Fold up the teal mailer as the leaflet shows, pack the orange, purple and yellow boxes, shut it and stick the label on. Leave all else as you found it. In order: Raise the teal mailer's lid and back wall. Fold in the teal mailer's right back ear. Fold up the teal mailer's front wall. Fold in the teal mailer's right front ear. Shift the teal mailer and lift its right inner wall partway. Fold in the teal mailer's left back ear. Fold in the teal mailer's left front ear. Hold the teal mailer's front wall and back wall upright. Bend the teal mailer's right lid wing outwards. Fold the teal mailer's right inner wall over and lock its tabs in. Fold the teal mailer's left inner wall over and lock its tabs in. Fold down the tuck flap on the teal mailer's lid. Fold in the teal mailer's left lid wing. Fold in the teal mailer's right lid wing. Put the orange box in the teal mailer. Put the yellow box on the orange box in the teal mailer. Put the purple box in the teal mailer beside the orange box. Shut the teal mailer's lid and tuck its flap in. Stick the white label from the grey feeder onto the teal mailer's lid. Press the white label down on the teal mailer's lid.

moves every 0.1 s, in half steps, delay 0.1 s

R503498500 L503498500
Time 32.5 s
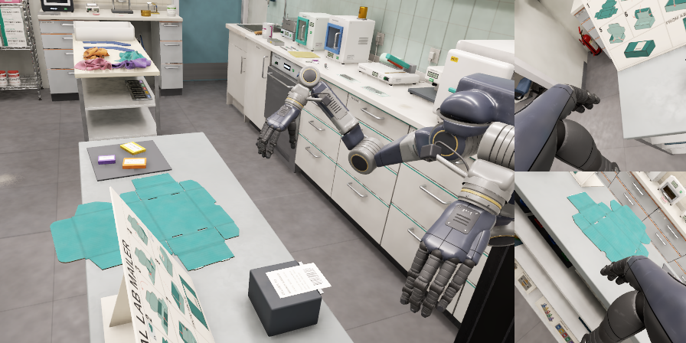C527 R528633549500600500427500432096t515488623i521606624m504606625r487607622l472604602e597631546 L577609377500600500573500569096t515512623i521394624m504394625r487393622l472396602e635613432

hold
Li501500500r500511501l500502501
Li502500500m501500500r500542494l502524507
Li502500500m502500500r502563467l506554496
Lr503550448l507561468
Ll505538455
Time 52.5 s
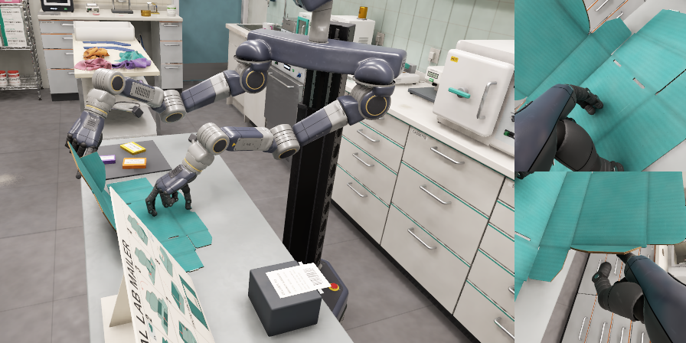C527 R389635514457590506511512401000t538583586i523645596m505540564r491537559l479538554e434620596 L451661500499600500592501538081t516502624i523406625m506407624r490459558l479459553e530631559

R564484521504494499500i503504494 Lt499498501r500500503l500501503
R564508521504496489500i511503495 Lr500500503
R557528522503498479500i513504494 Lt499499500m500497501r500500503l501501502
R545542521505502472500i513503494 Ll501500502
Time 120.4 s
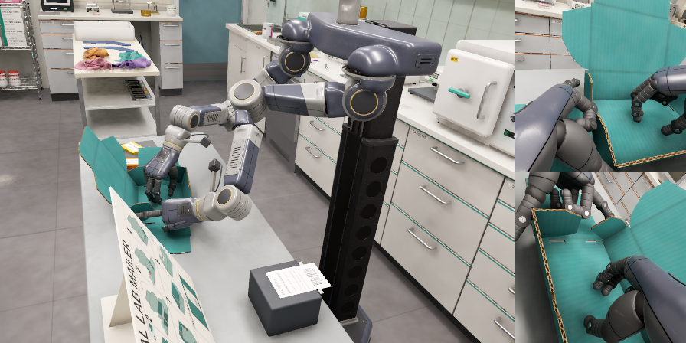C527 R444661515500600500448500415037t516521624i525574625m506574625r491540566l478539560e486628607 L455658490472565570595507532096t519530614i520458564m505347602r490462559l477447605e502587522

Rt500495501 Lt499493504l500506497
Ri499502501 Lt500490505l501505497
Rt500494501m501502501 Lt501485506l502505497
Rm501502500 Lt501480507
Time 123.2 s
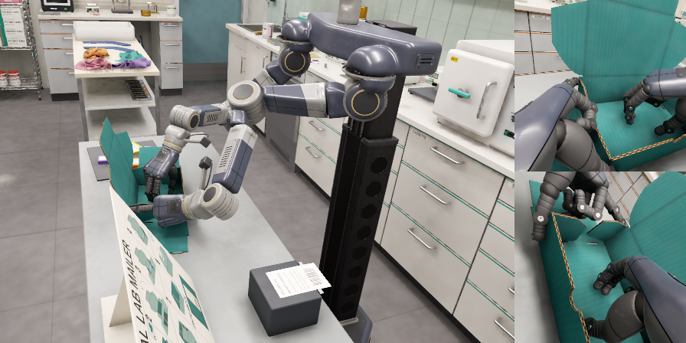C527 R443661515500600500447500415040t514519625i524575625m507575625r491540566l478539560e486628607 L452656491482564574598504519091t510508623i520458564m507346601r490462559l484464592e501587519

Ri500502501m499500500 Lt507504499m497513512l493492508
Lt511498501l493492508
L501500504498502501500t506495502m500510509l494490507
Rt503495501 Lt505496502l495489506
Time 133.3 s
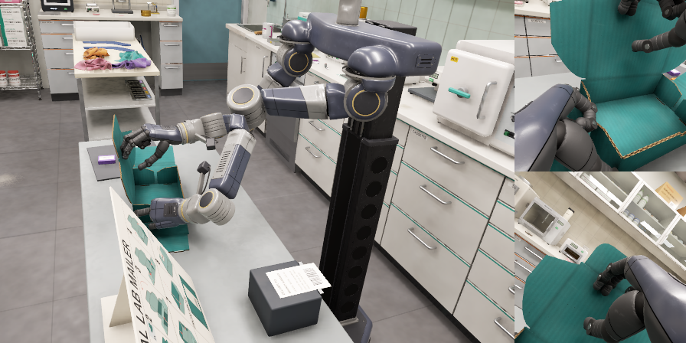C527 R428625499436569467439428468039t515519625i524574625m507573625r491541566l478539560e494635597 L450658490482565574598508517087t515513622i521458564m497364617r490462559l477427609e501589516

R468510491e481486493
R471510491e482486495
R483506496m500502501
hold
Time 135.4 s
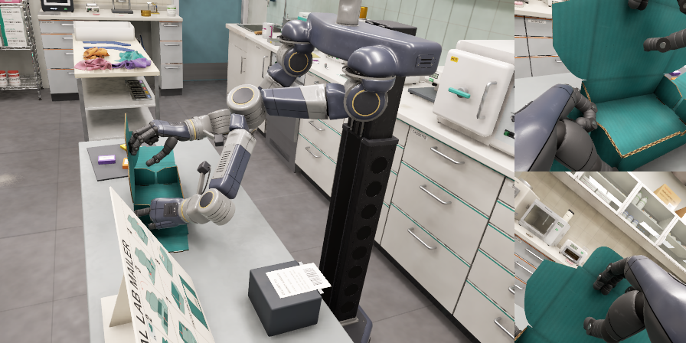C527 R434622500436569467439428468040t515519625i524574625m507575626r491541566l478539560e496636598 L450658490482565574598508517085t515512622i521458564m497366618r490462559l476426609e501589517

hold
hold
R505488524498508486500t500504499i500498500m500499500
R510478547498516473500t501517497i499492499m499493499r499500498l500501498e487492498
R511474555498518467500t503530491i499485497m499486496r499500497l501500497
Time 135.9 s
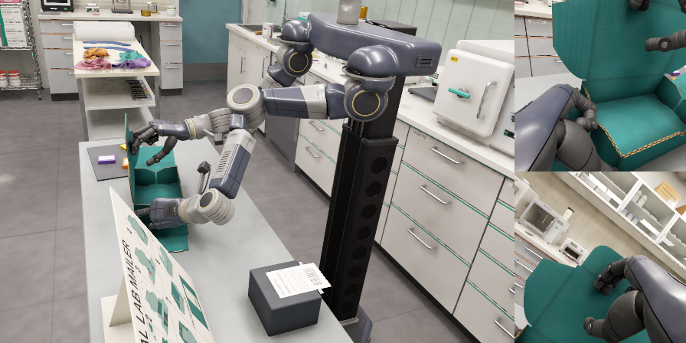C527 R434622502438572468435430470039t515520625i524574625m507574625r491541566l478539560e496636598 L450658490482565574598508517085t515512622i521458564m497366618r490462559l476426609e501589517

R511474555498520467500t504536486i498481495m499482494l501501497
R512474553498520467500t499488503i501504501m500504502r500500502l500500501
R511474555498518467500r500500502l500500502
R506476553498518467500m501511504r500500502
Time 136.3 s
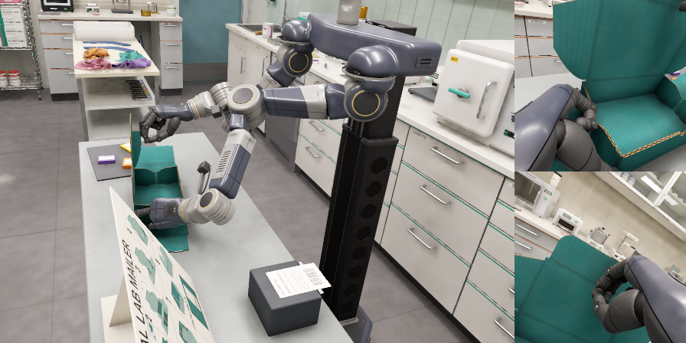C527 R437616515453584474416448482000t517548617i522560623m506560621r490540564l479539557e492634596 L450658490482565574598508517085t515512622i521458564m497366618r490462559l476426609e501589517

R499478551498518467500r500500501
R481480548499518469500
R463484546499518469500
R445492540498520467500e459458493
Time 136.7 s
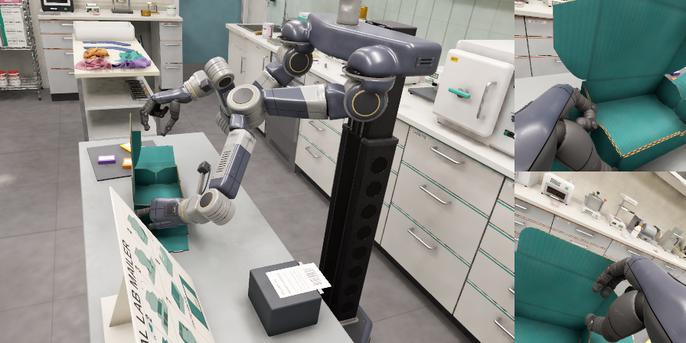C527 R437612526472593477405470495031t515524625i524570625m506570625r490540566l479539559e487629593 L450658490482565574598508517085t515512622i521458564m497366618r490462559l476426609e501589517

R432496538498520467500
R424496537498518467500
R428502533498516470500
R452524524499512480500
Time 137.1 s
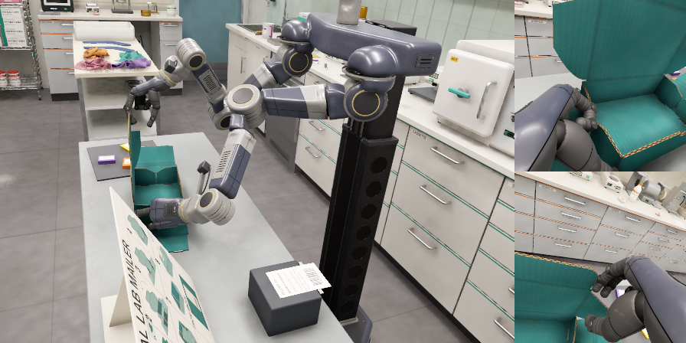C527 R423611535493597478401495510032t515523625i524570625m507570625r490540566l479539559e478619591 L450658490482565574598508517085t515512622i521458564m497366618r490462559l476426609e501589517

R479546513499506493500
R497556505
R503552500500502500500
R503532500
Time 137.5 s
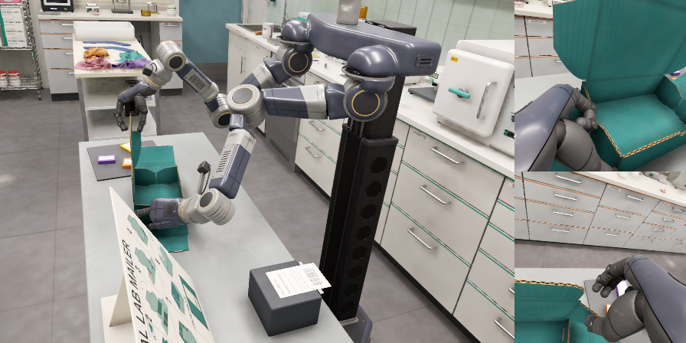C527 R417619539501597477401505515032t515523625i524570625m507570625r490540566l479539559e479620592 L450658490482565574598508517085t515512622i521458564m497366618r490462559l476426609e501589517

hold
hold
R502500499
Rt500505500i500496500m500496500
Rt500506500i500495500m500495500
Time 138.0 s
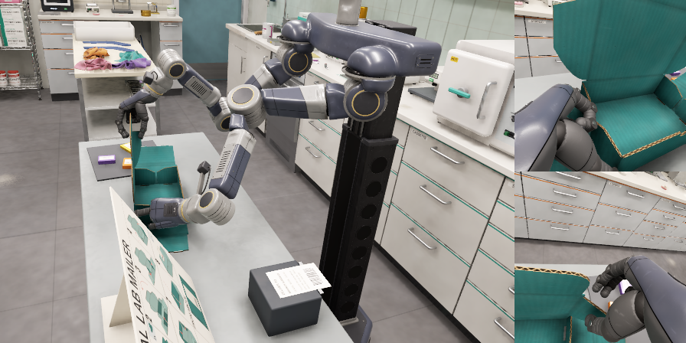C527 R417623539501597477401505516031t515523625i524570625m507570625r490540566l479539559e481623593 L450658490482565574598508517085t515512622i521458564m497366618r490462559l476426609e501589517

Rt500506500i500495500m500495500
Rt500505500i500495500m500495500
Rt500505500i500495500m500495500
Rt500505500i500495500m500495500
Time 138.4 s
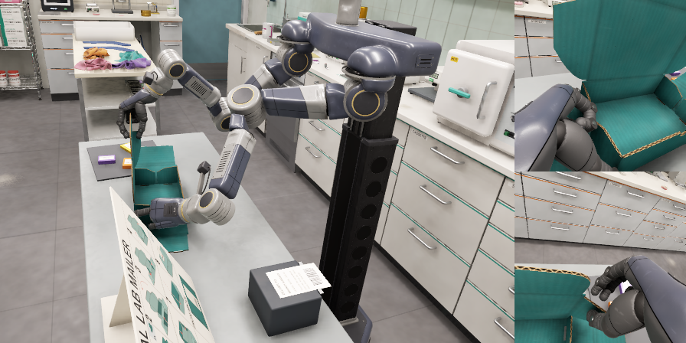C527 R417623538501597477401505516018t515530625i524563625m507564625r490540566l479539559e481623593 L450658490482565574598508517085t515512622i521458564m497366618r490462559l476426609e501589517

Rt500500499i500495500m500495500
Rt500499500i500495500m500495500
Ri500495500m500495500
Ri500495500m500495500
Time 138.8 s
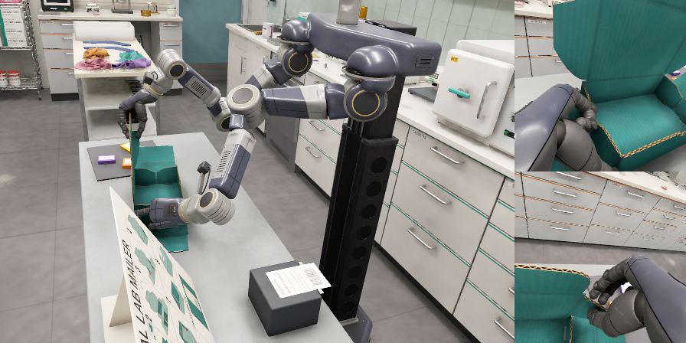C527 R417623538501597477401505516010t515532624i524557626m507557625r490540566l479539559e481623593 L450658490482565574598508517085t515512622i521458564m497366618r490462559l476426609e501589517

Ri500494500m500495500
Rt500505499i499498499m500498499
Rt501519494i498492496m499493496r500500498l500500499
Rt500504500i500499500m500498500r501500500l501500500
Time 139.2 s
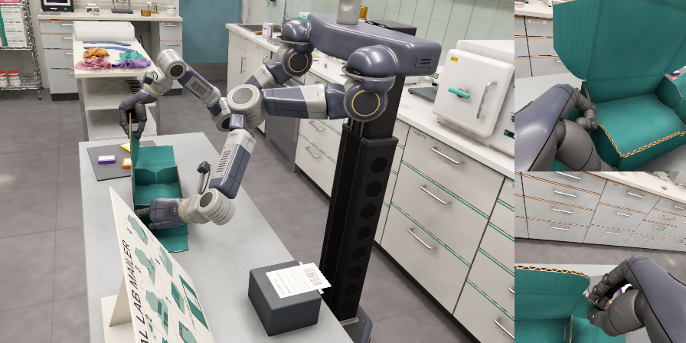C527 R417623538501597477401505516003t515533624i523551625m506552625r490540566l479539559e481623593 L450658490482565574598508517085t515512622i521458564m497366618r490462559l476426609e501589517

Rt501513496i499494499m499494498r500500499l500500499
Rt503526488i497487494m499487493r500500497l500500498
Rt505537480i495482490m498483489l501500497
Rt505535480r500500497
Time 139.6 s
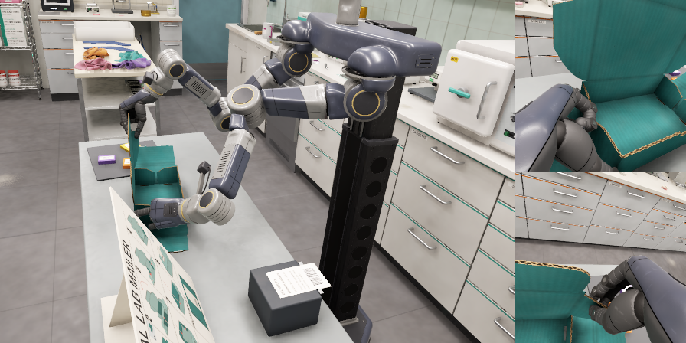C527 R417623538501597477401505516000t515537624i525548624m504550624r490540563l478539557e481623593 L450658490482565574598508517085t515512622i521458564m497366618r490462559l476426609e501589517

Rt505536480m500483489r500500497l501501498
Ri494482491l500500498
Rt505535481r500500497l500500498
R500500500500498500500l500500498
